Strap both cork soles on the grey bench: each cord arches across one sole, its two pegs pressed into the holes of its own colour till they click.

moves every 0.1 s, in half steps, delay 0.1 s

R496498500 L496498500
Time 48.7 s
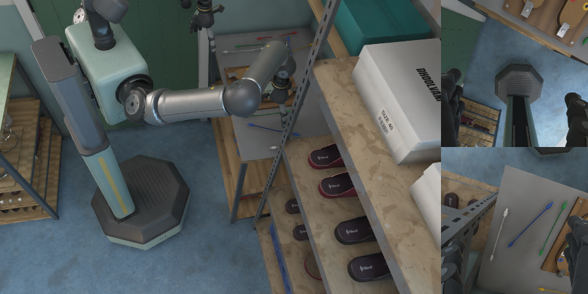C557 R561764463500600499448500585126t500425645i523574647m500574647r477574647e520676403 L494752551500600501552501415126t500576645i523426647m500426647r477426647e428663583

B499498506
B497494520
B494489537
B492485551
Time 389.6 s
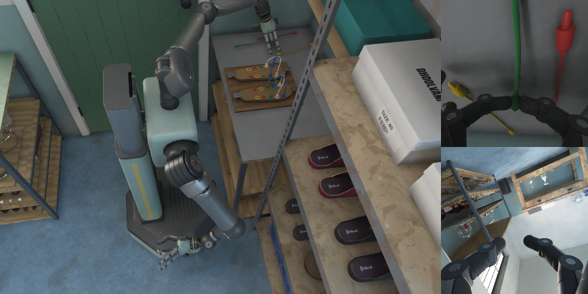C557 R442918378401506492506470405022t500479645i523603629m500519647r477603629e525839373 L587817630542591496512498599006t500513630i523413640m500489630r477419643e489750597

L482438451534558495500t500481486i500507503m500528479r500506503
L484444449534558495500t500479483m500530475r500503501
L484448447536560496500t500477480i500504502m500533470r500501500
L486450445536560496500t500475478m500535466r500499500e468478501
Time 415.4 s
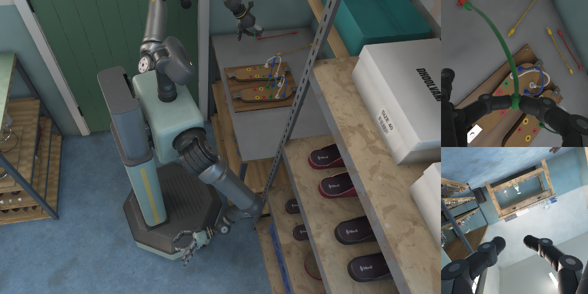C557 R462912377406506467530470409022t500479645i523603629m500519647r477603629e544833394 L554776586553585508574459447006t500514629i523419644m500490632r477414642e445727595

R498526500e500526502 Le502516494
R498522500e500522502 L498500498e502514496
R500518500e500518502 Le502510496
R500512500e500512500
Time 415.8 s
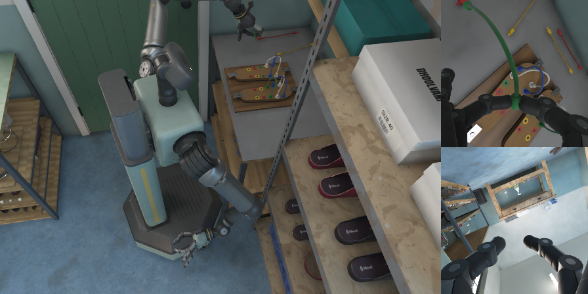C557 R462917377406506467530470409022t500479645i523603629m500519647r477603629e544838394 L554776586553585508574459447006t500514629i523419644m500490632r477414642e445730594

R500506500
hold
hold
R498500498 L502502504503498486500
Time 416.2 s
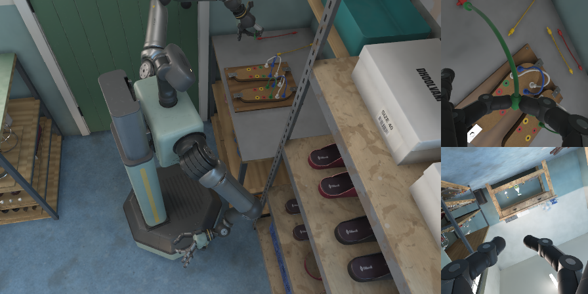C557 R463918377406506467530470409022t500479645i523603629m500519647r477603629e544838394 L554776586553585508574459447006t500514629i523419644m500490632r477414642e445730594

L510504510505498472500
L523510525506498458500
L539520536508496450500t500486491i500500499m500523483
L545538536520498455500
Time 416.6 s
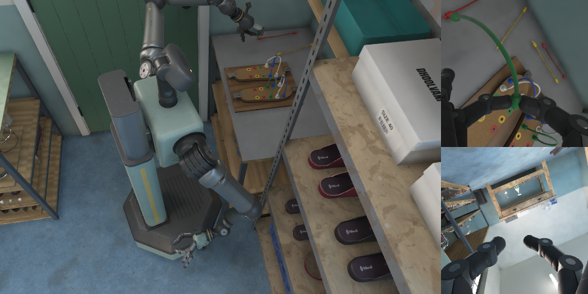C557 R462918377406506467530470409022t500479645i523603629m500519647r477603629e544838394 L560778591574566513561442446006t500514629i523420645m500490632r477414642e436743600

L541554522532500465500t500484489m500526479
L530568489539500484500t500481486i500502501m500529475
L518580461544500500500t500479484m500531471e548492500
L512580446546500506500t500477482m500534467e570472493
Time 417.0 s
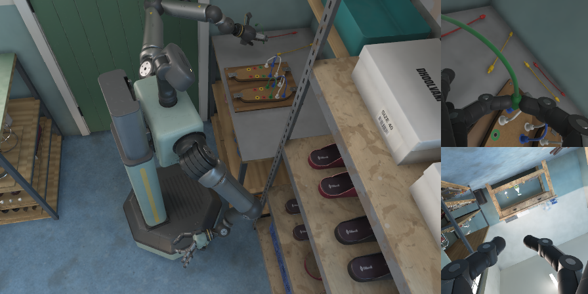C557 R462918377406506467530470409022t500479645i523603629m500519647r477603629e544838394 L567792590582550528554451431006t500514629i523421645m500490631r477414642e440748601

L508576448544500508500t500480485i500503501m500531472r500499499e587476490
L506566460540500510500t500483488i500506502m500527478r500501500e587490490
L503554474532500507500t500486491m500523483e576506491
L501540484522500505500t500488492i500502501m500521485r500498498e556514494
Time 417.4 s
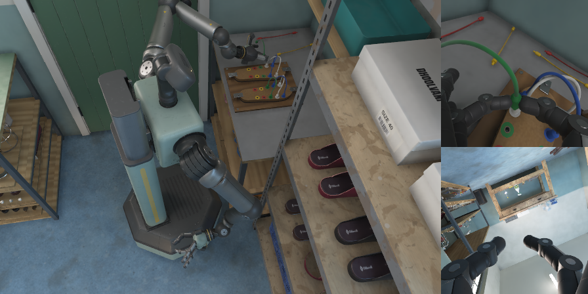C557 R463918377406506467530470409022t500479645i523603629m500519647r477603629e544838394 L568807582579545542556476420006t500514630i523426646m500490631r477418644e457746599

L498526490514500503500i500499500r500495497e536508496
L498512496i500497499r500493496
hold
hold
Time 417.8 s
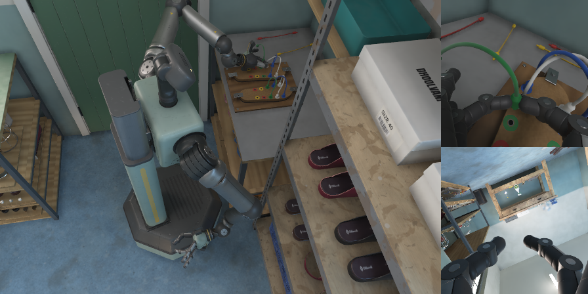C557 R462918377406506467530470409022t500479645i523603629m500519647r477603629e544838394 L568810581579543544556482419006t500514630i523425646m500490632r477414642e461747599

hold
hold
hold
L500496498
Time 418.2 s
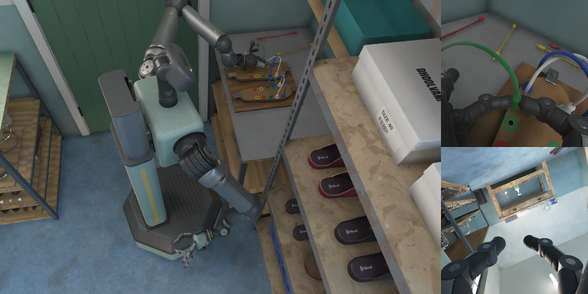C557 R462918377406506467530470409022t500479645i523603629m500519647r477603629e544838394 L568810581579543544556482419006t500514630i523424646m500490632r477412641e461747599

hold
L500498498
hold
hold
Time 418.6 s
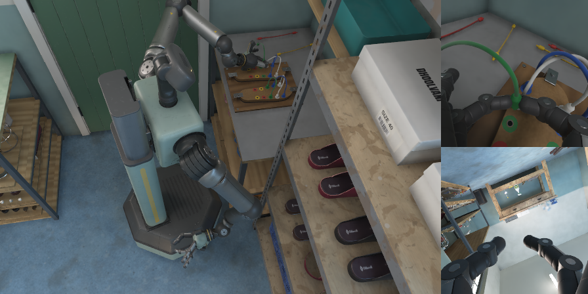C557 R462918377406506467530470409022t500479645i523603629m500519647r477603629e544838394 L568810581579543544556482419006t500514630i523424646m500490632r477412641e461747599

hold
L498498498502500500500
L494500496508500502500
L492504494512498503500t500489493i500498499m500519486
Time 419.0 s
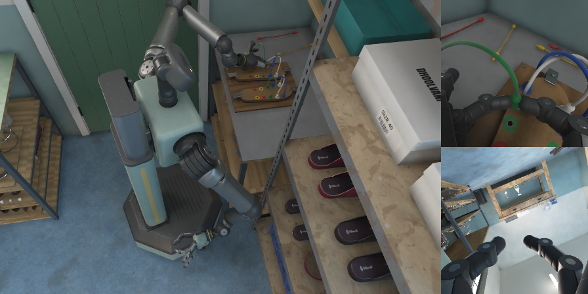C557 R462918377406506467530470409022t500479645i523603629m500519647r477603629e544838394 L568810581578542545556484419006t500514630i523424646m500490632r477412641e462747598

L490506492516498503500
L490504492516500503500m500519487
L490504492516500503500
L488504493516498503500
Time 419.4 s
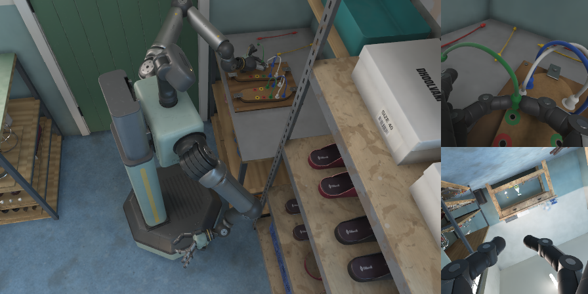C557 R462918377406506467530470409022t500479645i523603629m500519647r477603629e544838394 L566812579577538550556495417006t500514630i523422645m500490632r477412641e469745596

L490504492516498503500
L496504494m500520486
L498508498m500518487
L498510502
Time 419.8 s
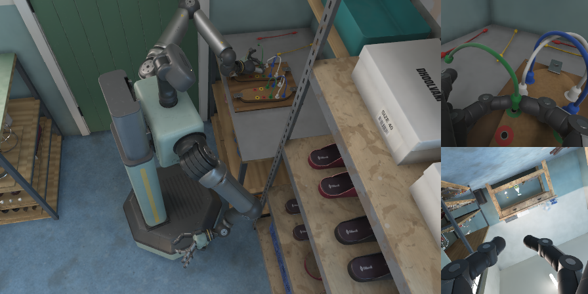C557 R463918377406506467530470409022t500479645i523603629m500519647r477603629e544838394 L565813578577536553557501418006t500514630i523422645m500490632r477412641e476745593

L498508500
L498508498
L498510498t500488492m500521484r500499499
L498512500500500502500t500485490m500524481
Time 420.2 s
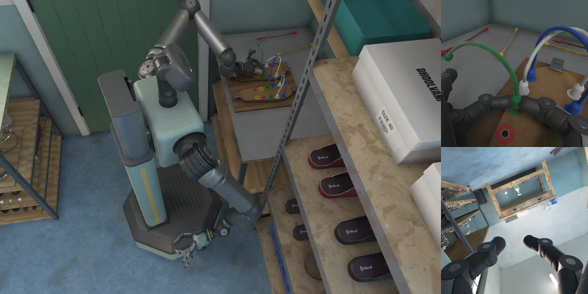C557 R462918377406506467530470409022t500479645i523603629m500519647r477603629e544838394 L565814578577535553557501418006t500514629i523422645m500490631r477412641e476746593

L498512500t500484488m500527478
Lt500482487m500529475
Lt500480485m500531472
Lt500479484m500532470
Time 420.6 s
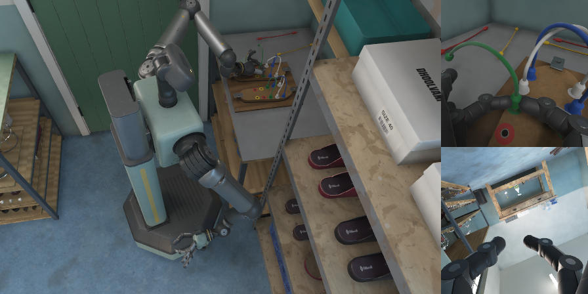C557 R462918377406506467530470409022t500479645i523603629m500519647r477603629e544838394 L565815578577536553557501418006t500514629i523422645m500490631r477415643e477746593

hold
hold
hold
hold
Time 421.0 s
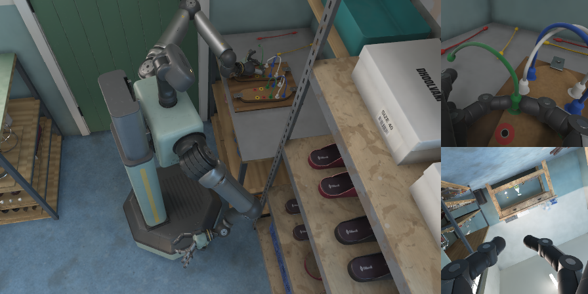C557 R462918377406506467530470409022t500479645i523603629m500519647r477603629e544838394 L565815578577536553557501418006t500514629i523422645m500490631r477415643e477746593

L496504500t500477482m500534466
L496500500t500481486m500529475r500497498
L498498500t500493496m500512493r500499499
Lt500501500m500501500r500499500
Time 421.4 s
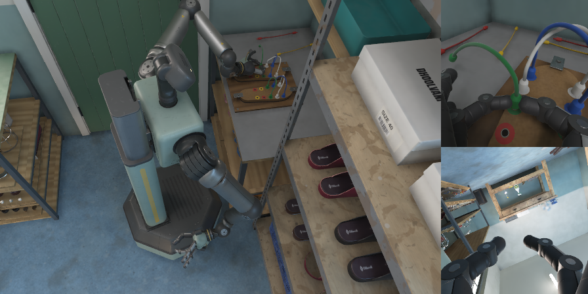C557 R462918377406506467530470409022t500479645i523603629m500519647r477603629e544838394 L565815578576536553557501418006t500514630i523422645m500490631r477416643e476746593

Lm500499500
Lt500501500r500498499
Lt500501500m500499500
Lt500503499i500497499m500496499r500497498
